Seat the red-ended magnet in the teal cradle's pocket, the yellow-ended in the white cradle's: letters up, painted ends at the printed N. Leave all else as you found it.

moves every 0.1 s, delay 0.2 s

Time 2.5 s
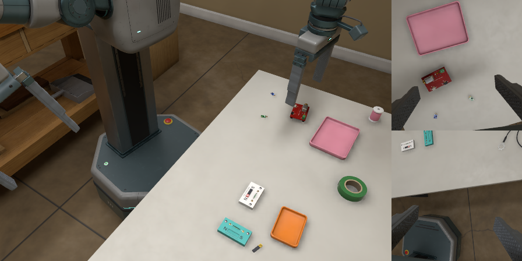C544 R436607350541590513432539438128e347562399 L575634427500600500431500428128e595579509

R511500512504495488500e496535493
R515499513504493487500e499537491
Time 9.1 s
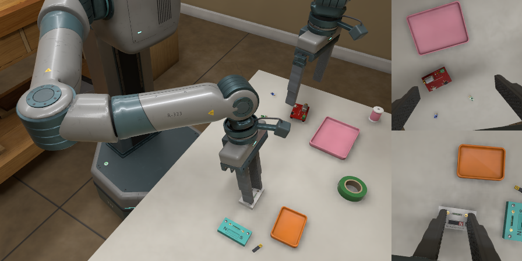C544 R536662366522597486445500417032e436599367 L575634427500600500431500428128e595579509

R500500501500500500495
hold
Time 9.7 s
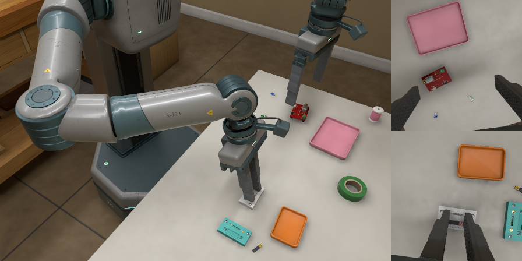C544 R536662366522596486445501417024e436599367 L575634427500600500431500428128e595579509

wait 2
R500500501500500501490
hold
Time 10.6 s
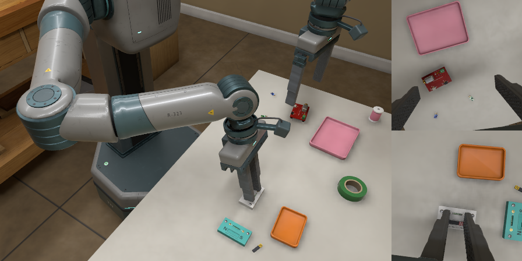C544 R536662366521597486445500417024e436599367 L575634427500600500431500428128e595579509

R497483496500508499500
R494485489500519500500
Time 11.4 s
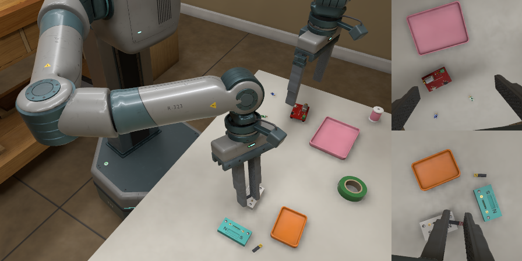C544 R530655355509597476406501465024e438595367 L575633427500600500431500428128e595579509

R483503472499551500500
R484506474499547500500e517503504
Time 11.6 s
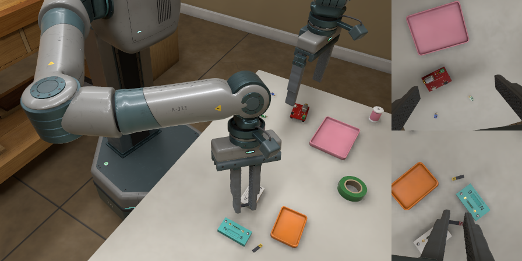C544 R527655349501597475400500495024e441595368 L575634427500600500431500428128e595579509

R486508479499541500500
R489507484499532500500
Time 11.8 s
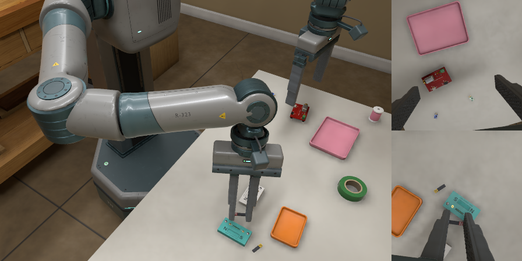C544 R524657345494597475403500525024e443596368 L575634427500600500431500428128e595579509

R492506490500523500500
R495504494500514500500
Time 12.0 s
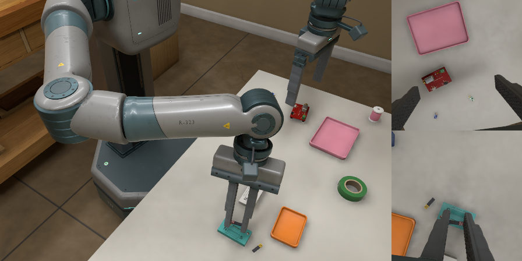C544 R522658341488597477411500545024e445596369 L575634427500600500431500428128e595579509

hold
R499500500499502500500
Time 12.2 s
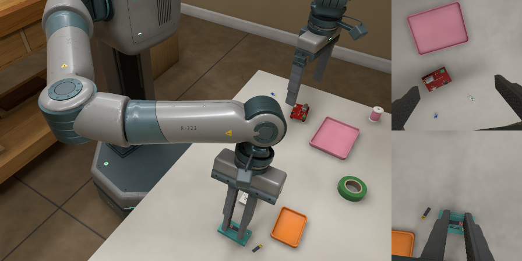C544 R521659340486597479416500554024e446597369 L575634427500600500431500428128e595579509

hold
hold
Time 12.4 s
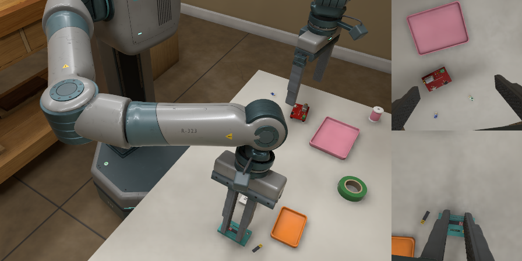C544 R521660339486597478417500555024e446597369 L575634427500600500431500428128e595579509

hold
R499501501500499502500
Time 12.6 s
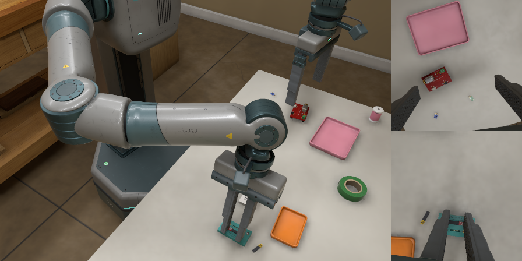C544 R521660340485596478417500555024e446597369 L575634427500600500431500428128e595579509

R499503501499499504500
R499505502
R499504502
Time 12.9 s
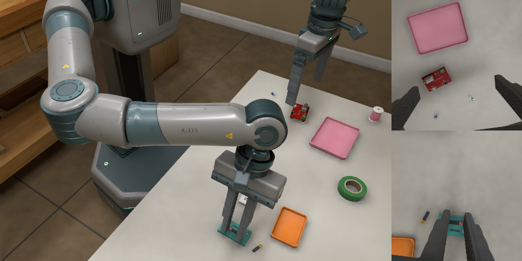C544 R521660339485596478417499555024e447597370 L575634427500600500431500428128e595579509

R500502502
hold
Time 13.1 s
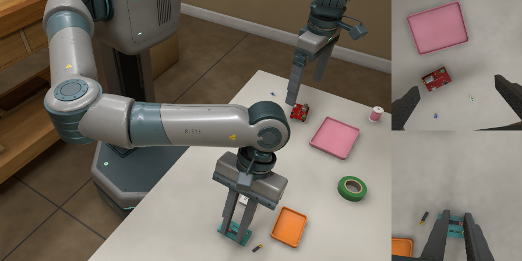C544 R521661340482596477416498555024e448598370 L575634427500600500431500428128e595579509

R501500501500500499500
R501500501501500498500
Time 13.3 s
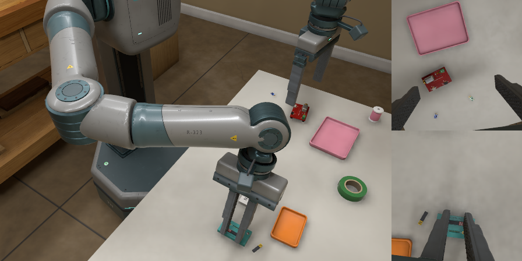C544 R521662340482596477416498555024e448598370 L575634427500600500431500428128e595579509

R500500501501499497500
R499500501501499497500
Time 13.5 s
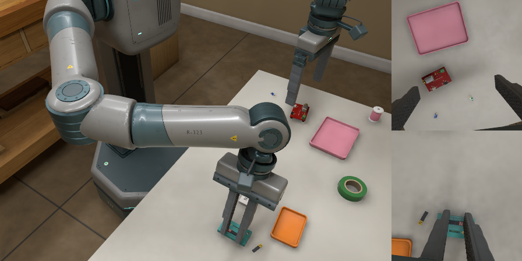C544 R521662340483596477416498555024e448598370 L575634427500600500431500428128e595579509

hold
R499499501501500499500
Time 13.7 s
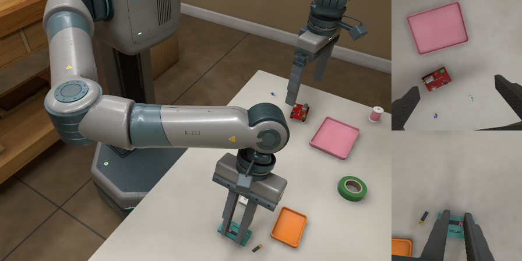C544 R521662340485596478416499554024e447598369 L575634427500600500431500428128e595579509

hold
hold
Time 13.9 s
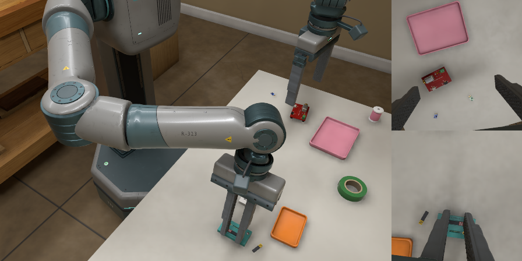C544 R521662340486597478416500554024e446598369 L575634427500600500431500428128e595579509

R500499501500500500510
R500498501500500500508
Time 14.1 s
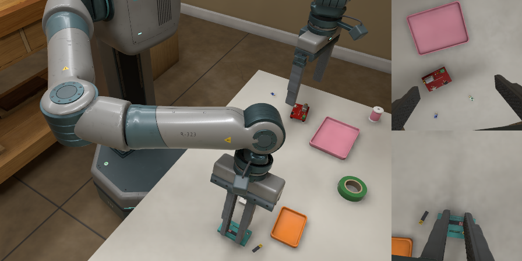C544 R521662340486597479416500554024e446598369 L575634427500600500431500428128e595579509

hold
hold
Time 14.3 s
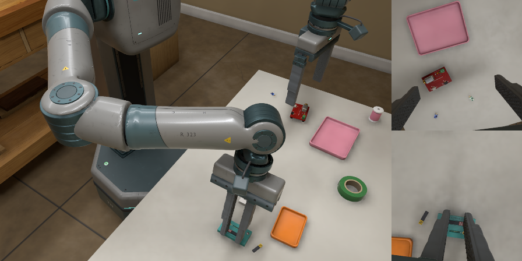C544 R521662339486597479416500554032e446598369 L575634427500600500431500428128e595579509

hold
hold
R499495501
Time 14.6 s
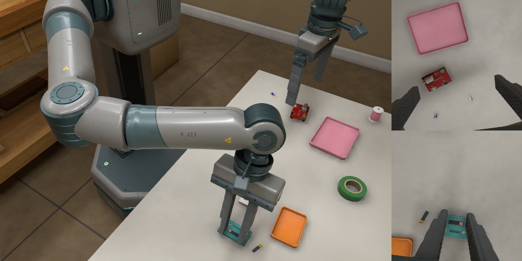C544 R521662340486597479416500554032e446598369 L575634427500600500431500428128e595579509

R500491501499500500513
R502487500499495500500
R504485499500489500500
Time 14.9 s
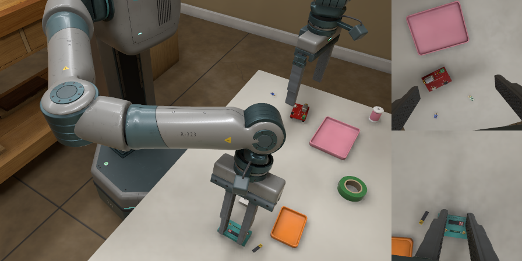C544 R521661339486597479416500554037e446598369 L575634427500600500431500428128e595579509

R509485495500476500500
R514487492500465500500
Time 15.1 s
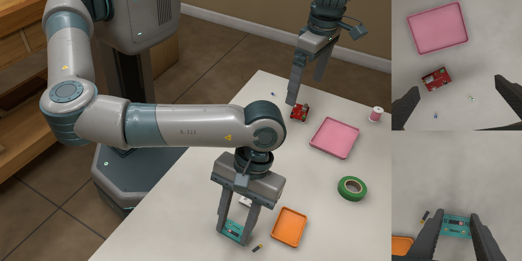C544 R521659339487597478414500551045e446597369 L575634427500600500431500428128e595579509

R518491490500457500500e497494499
R520495490499454500500e497496499
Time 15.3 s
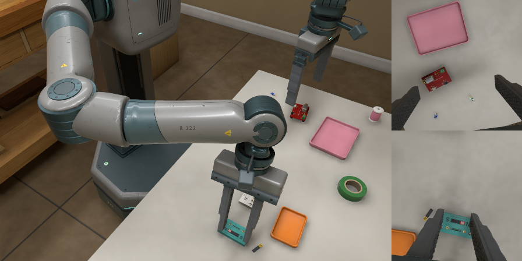C544 R523657338490597476408500538045e445596369 L575634427500600500431500428128e595579509

R521498490499452500500e497498499
R521501491499452500500
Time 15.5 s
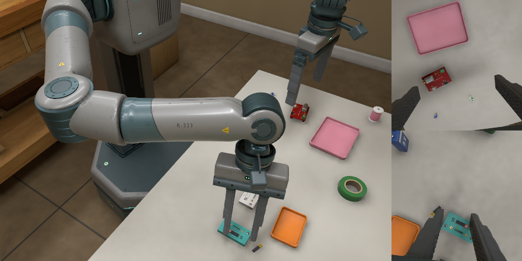C544 R526655336496597475401500513045e444594369 L575634427500600500431500428128e595579509

R518504492500457500500
R514507494500465499500
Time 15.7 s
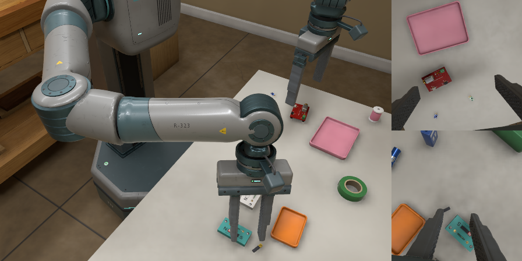C544 R530655334504597475401499484045e443594368 L575634427500600500431500428128e595579509

R510507496500475499500
R507506498499483499500
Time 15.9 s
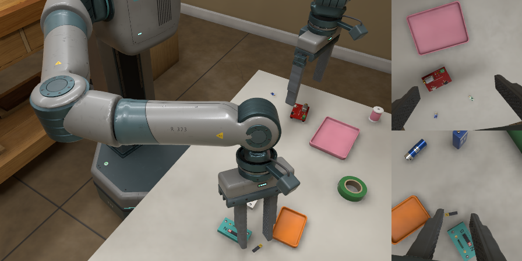C544 R533656333510597477409499459045e443596368 L575634427500600500431500428128e595579509

R503503500499491500500
hold
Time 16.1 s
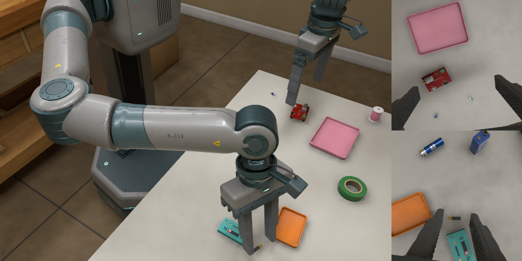C544 R535658332514597478415500447045e443597368 L575634427500600500431500428128e595579509

R500499501500499500500
hold
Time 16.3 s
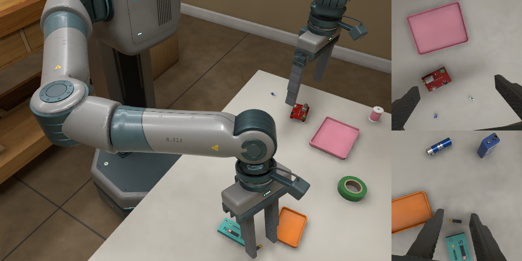C544 R535659332515597479418500442045e442597368 L575634427500600500431500428128e595579509

hold
hold
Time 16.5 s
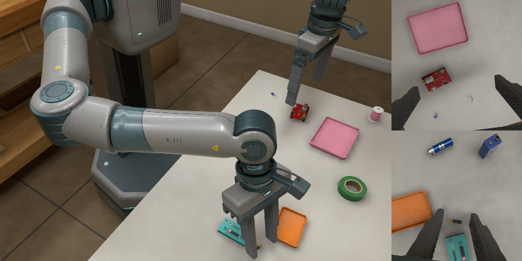C544 R535659332515597479419500442045e442597368 L575634427500600500431500428128e595579509

R500503502500500500487
R500508502
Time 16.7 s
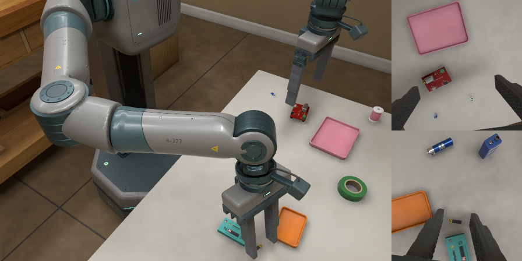C544 R535659332515597479419500442045e443597368 L575634427500600500431500428128e595579509

R500511502
R499510501
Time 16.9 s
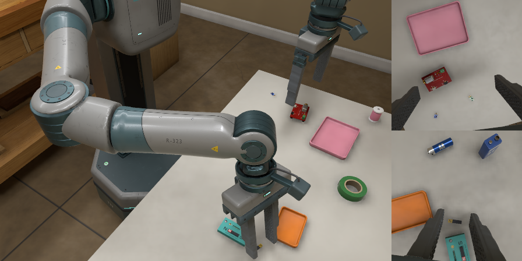C544 R535659332515597479419500442032e443598368 L575634427500600500431500428128e595579509

R499508501
R499505502
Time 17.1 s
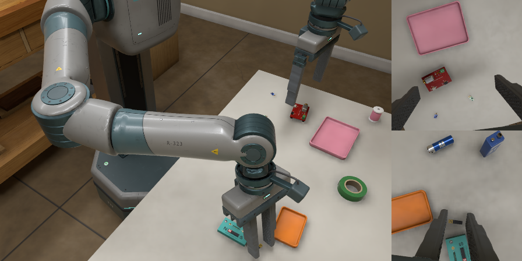C544 R535662332515597479419500442032e443599368 L575634427500600500431500428128e595579509

R500502502
hold
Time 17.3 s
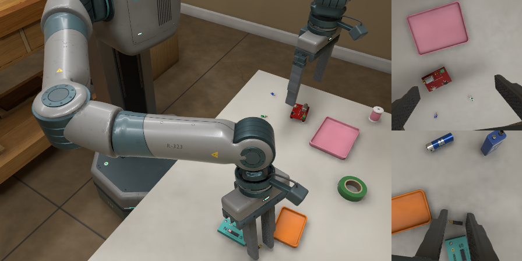C544 R535663332515597479419500442032e442600368 L575634427500600500431500428128e595579509

R500499501
hold
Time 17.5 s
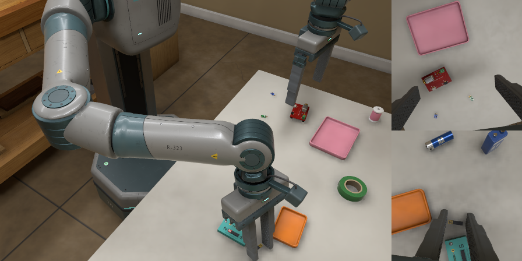C544 R535664332515597479419500442032e442600368 L575634427500600500431500428128e595579509

hold
R500499501500499500497
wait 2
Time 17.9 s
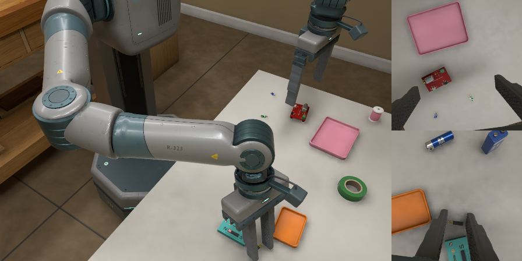C544 R535664332515597479419500442032e442600368 L575634427500600500431500428128e595579509

R500498501500500500497
hold
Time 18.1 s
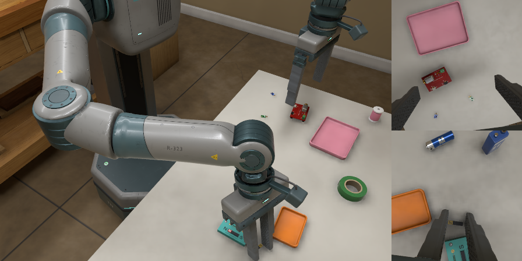C544 R535664332515597479419500441029e443600368 L575634427500600500431500428128e595579509

R499498502500500500497
hold
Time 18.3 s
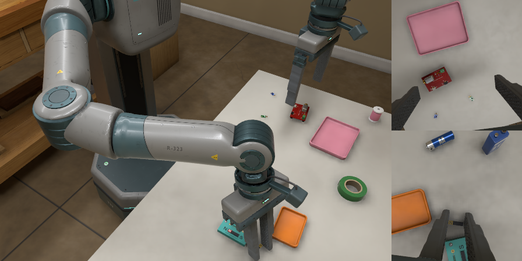C544 R535664332515597479419500441026e443600368 L575634427500600500431500428128e595579509

R499499501500500500497
R500499501
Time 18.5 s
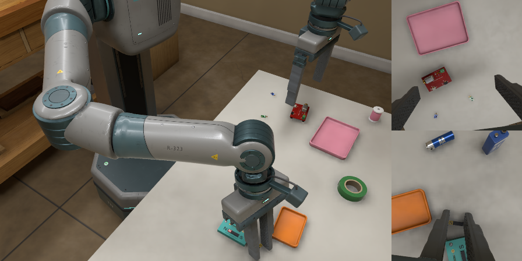C544 R535664332515597479419500441025e442600368 L575634427500600500431500428128e595579509

hold
hold
hold
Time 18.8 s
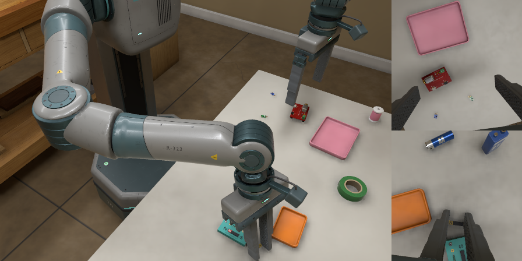C544 R535664332515597479419500441024e443600368 L575634427500600500431500428128e595579509

R499497501499500500490
R499496501
R499493501
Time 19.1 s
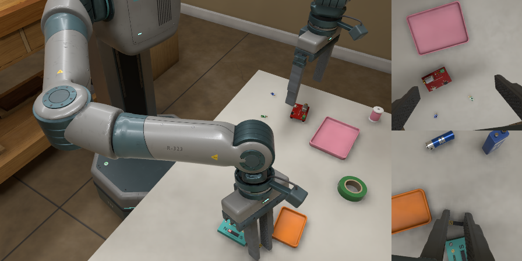C544 R535664332515597479419500441024e443600368 L575634427500600500431500428128e595579509

R500490502500499500500
R500485503500495500500
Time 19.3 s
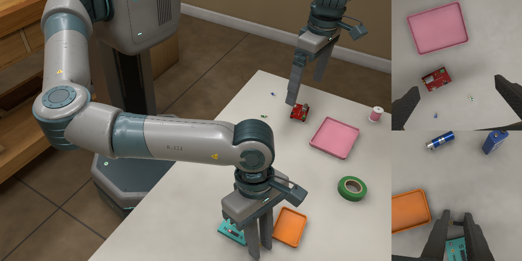C544 R535663332515597479419500441024e442599368 L575634427500600500431500428128e595579509

R501482506500489500500e498491500
R501481510500477500500e495491499 Le499499498
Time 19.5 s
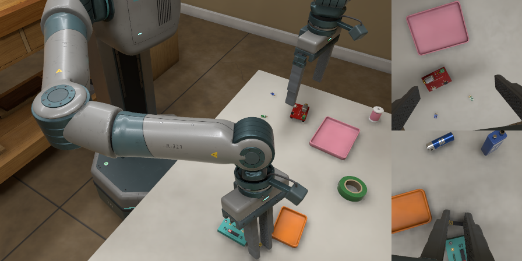C544 R535662332515597479419500441024e442599368 L575634427500600500431500428128e595579509

R501483515500466500500e491494498
R501488518500458500500e491500498
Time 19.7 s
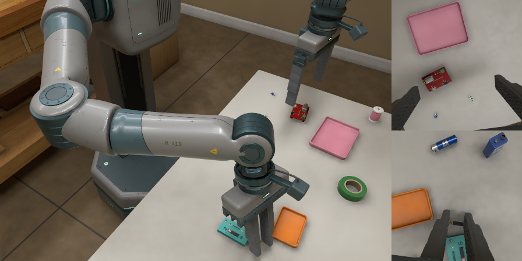C544 R535659333517597480424500435024e441597368 L575634427500600500431500428128e595579509

R501492519500454500500e494501498
R501496520501452500500
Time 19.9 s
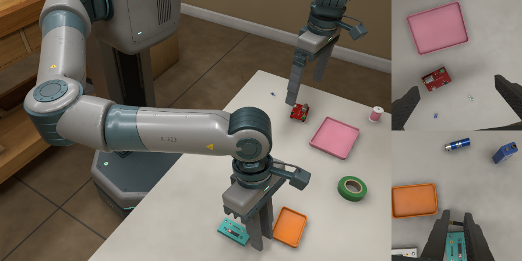C544 R536656335521597484440500420024e438596367 L575634427500600500431500428128e595579509

R501498521500452500500
R500498521500452500500
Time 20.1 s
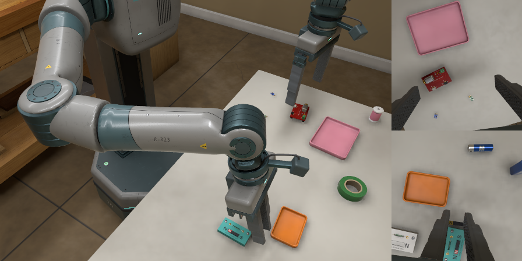C544 R536655338524597490465500406024e437596367 L575634427500600500431500428128e595580509

R499499521500452500500
R499499521500452500500e513504503
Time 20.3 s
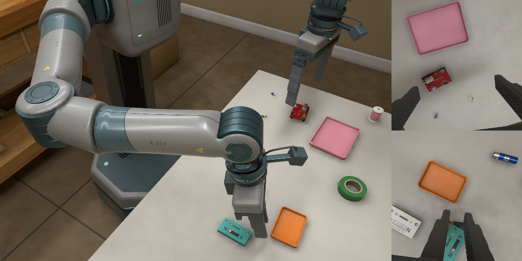C544 R536655342526597498493500400024e437597367 L575634427500600500431500428128e595580509

R498499521500452500500e518501503
R498499521500452500500e521500504
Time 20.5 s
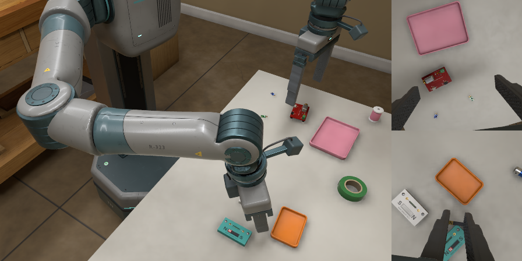C544 R536655345525597506522500402024e438598367 L575634427500600500431500428128e595579509

R497500520500452500500e523500505
R497498519500452500500
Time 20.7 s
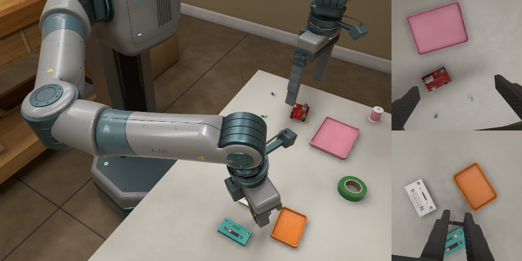C544 R536655349522597513548500413024e441598368 L575633427500600500431500428128e595579509

R497498520500452500500
R496499519499452500500
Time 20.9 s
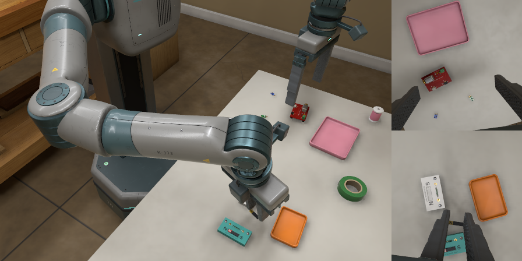C544 R535655352518597519571500430024e444598369 L575634427500600500431500428128e595579509

R496499519499452500500
R496499518500452500500
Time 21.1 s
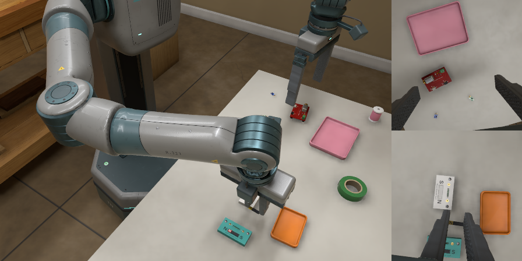C544 R535655355512597523588500453024e448598370 L575634427500600500431500428128e595579509

R496499518500452500500e529496509
R496500517500452501500e528494510
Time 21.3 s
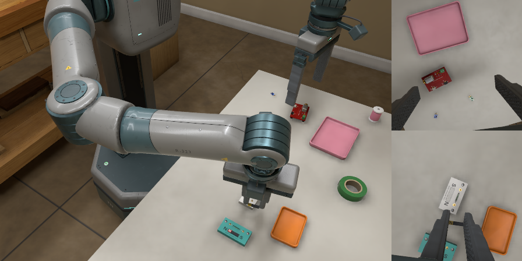C544 R534655358505597525598500480024e452598371 L575634427500600500431500428128e595579509

R496501516500452500500
R496503516500452500500
